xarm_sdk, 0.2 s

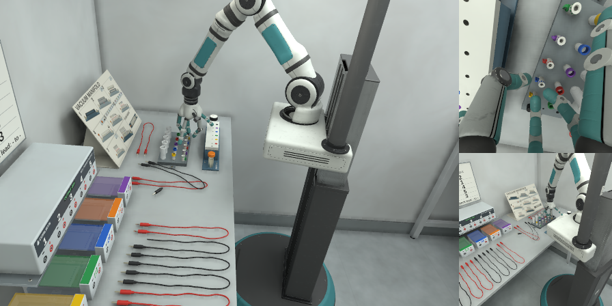R 509 -113 87, 0 0 -100, 92 -40 0, 26, tips 0 -23 146, 109 -35 133, 12 16 146, -12 16 147, -112 -36 129. Base. Camera 143 1178 843, 12 -84 -53, -98 -19 9
arm.set_servo_cartesian([508.8, -113.2, 87.0, -179.9, 0.1, 66.7])
arm.set_gripper_position(141)
arm.move_thumb(0.0, -22.9, 146.4)
arm.move_index(108.6, -35.1, 133.1)
arm.move_middle(11.9, 16.5, 146.3)
arm.move_ring(-11.7, 16.4, 146.6)
arm.move_little(-112.4, -36.5, 129.1)
base.move(0.0, 0.0, 0.0)

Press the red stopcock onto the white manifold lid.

arm.set_servo_cartesian([512.0, -100.3, 81.2, -179.9, 0.1, 77.7])
arm.set_gripper_position(102)
arm.move_thumb(0.0, -20.9, 146.3)
arm.move_index(112.6, -37.1, 129.1)
arm.move_middle(12.9, 17.5, 146.3)
arm.move_ring(-12.7, 17.4, 146.6)
arm.move_little(-113.4, -36.5, 129.1)
base.move(-0.1, 0.2, 0.0)
